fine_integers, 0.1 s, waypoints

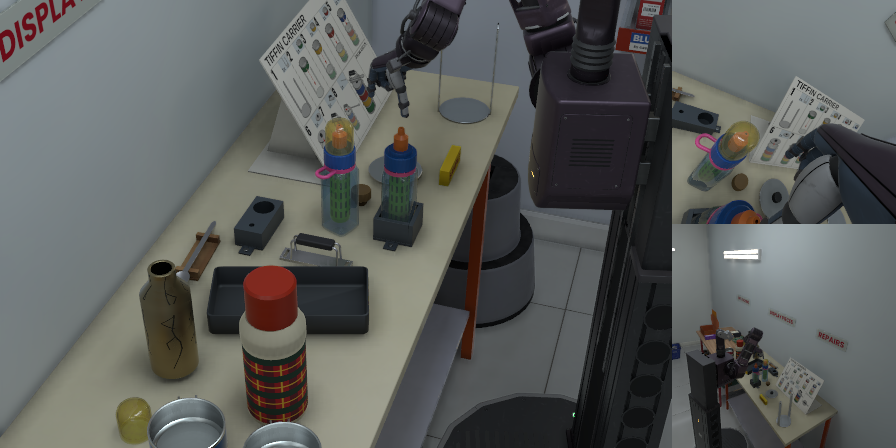R 373 -76 1131, -1 -1 -100, 67 -74 0, 52, tips 12 -5 104, 12 84 105, 5 36 62, -9 34 56, -18 33 50. Base. Camera 350 1485 2030, 6 -80 -60, -100 -7 -1
37333,-7599,113141,29288,11229,-222,5244,1214,-498,10422,1226,8363,10534,475,3649,6247,-866,3388,5588,-1764,3311,4979,0,0,0

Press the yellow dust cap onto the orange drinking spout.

41875,-7494,115129,29255,11392,-55,5334,1228,-576,10408,1234,8403,10525,570,3660,6179,-868,3389,5590,-1728,3315,4997,9,-18,5
